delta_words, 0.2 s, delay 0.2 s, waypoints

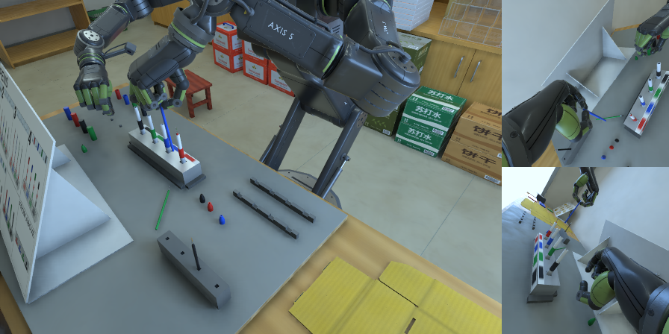R -359 436 691, 18 85 -49, 27 -52 -81, 9, tips 18 30 106, 18 65 107, 6 43 74, -10 40 66, -22 39 60. L -170 311 507, -6 100 -2, 96 6 28, 0, tips 17 -37 105, 20 -53 107, 6 -45 63, -10 -42 56, -22 -41 51. Base. Camera 1361, -2 66 75, 100 3 0

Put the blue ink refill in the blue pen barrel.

R left 1 away 1 tipaway 0 open 1t500500500i500500500r500500499l501500500 L left 41 up 16 away 99 tipaway 1 cw 1 tipright 3t501497499i500503498m500500500r500500500l501501501 B501499500
